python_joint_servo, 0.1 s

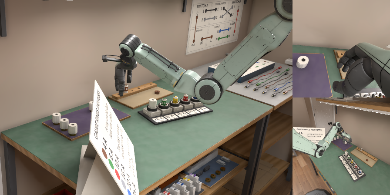R joints -10 27 87 -32 -94 53, 707 7 120, -1 -1 -100, 62 -78 0, 38, tips 20 27 148, 31 85 149, 8 85 149, -13 48 79. Torso joints 724. Base. Camera -130 1282 723, 45 -81 -38, -86 -51 8
arm.servo_j([-0.169, 0.473, 1.524, -0.561, -1.645, 0.920])
arm.gripper.move(0.038)
arm.move_thumb(0.020, 0.027, 0.148)
arm.move_index(0.031, 0.085, 0.149)
arm.move_middle(0.008, 0.085, 0.149)
arm.move_ring(-0.013, 0.048, 0.079)
torso.move(0.724)
base.move(0.000, 0.000, 0.000)

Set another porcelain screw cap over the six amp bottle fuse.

arm.servo_j([-0.177, 0.527, 1.430, -0.501, -1.538, 0.836])
arm.move_index(0.031, 0.084, 0.149)
arm.move_middle(0.008, 0.084, 0.149)
arm.move_ring(-0.013, 0.049, 0.079)
